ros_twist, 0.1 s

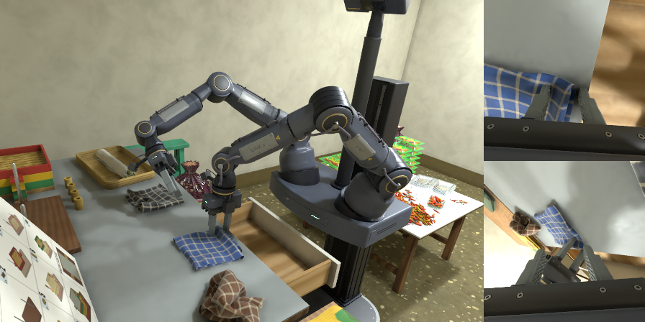R 584 -168 884, -7 80 -59, -56 -52 -65, 55. L 502 -37 794, 5 1 -100, -100 -1 -5, 42. Base. Camera 997 675 1390, -57 -72 -39, -80 59 7

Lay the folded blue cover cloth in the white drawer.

right_twist: {linear: {x: 0.000, y: 0.000, z: 0.000}, angular: {x: 0.00, y: 0.00, z: 0.00}}
right_gripper: {position: 0.055}
left_twist: {linear: {x: 0.000, y: 0.000, z: 0.000}, angular: {x: 0.00, y: 0.00, z: 0.00}}
left_gripper: {position: 0.034}
cmd_vel: {linear: {x: 0.000, y: 0.000}, angular: {z: 0.00}}
